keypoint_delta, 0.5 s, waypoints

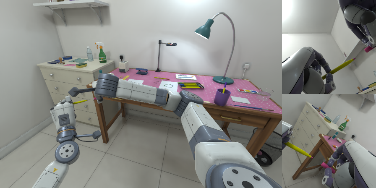R -209 306 512, -22 91 34, -39 -40 83, 0, tips 18 36 106, 19 54 108, 7 45 63, -10 43 56, -22 42 51. L -320 301 466, -39 12 91, 6 99 -10, 0, tips 18 -37 106, 19 -52 108, 7 -45 63, -10 -43 56, -22 -42 51. Base. Head -43 29. Camera 441, 0 48 88, 100 0 0

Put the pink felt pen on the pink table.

R649515578527500514537499517t501513494i504485487m500499501r500500500l500500500 L500500500t503479486i505520483m500500500r500501500l500500500 B500500500 E500500
